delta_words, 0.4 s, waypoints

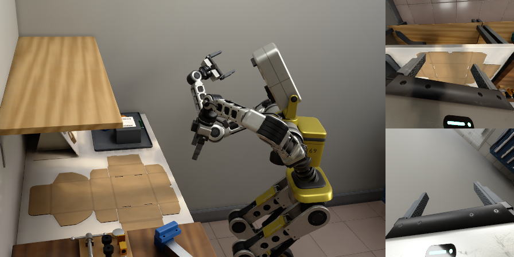R 211 640 2165, 76 -25 60, 60 63 -49, 110. L 62 809 1523, -26 97 0, 1 0 -100, 110. Base. Camera 1779, 3 43 90, 100 -7 0

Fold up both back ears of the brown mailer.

R left 70 up 40 near 40 tipaway 19 ccw 5 tipright 26 L right 0
